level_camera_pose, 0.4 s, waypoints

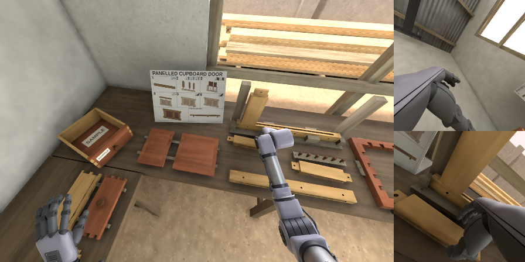R 344 705 440, 0 100 1, 25 -1 97, 60, tips 15 10 124, 24 84 126, 5 84 125, -14 85 121, -36 84 109. L -372 521 91, -21 18 96, 3 98 -17, 96, tips 15 12 123, 26 -105 124, 5 -106 125, -16 -106 122, -40 -102 103. Base. Head -12 54. Camera 752, 0 81 59, 100 0 0
R586676360500600501525499597060t500500500i500500500m500500500r500500500l500500500 L407630273479518596503598483096t500500500i500500500m500500500r500500500l500500500 B500500500 E500500

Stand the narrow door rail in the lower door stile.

R586682360500600501525499597060r501500500l500501500 E500501
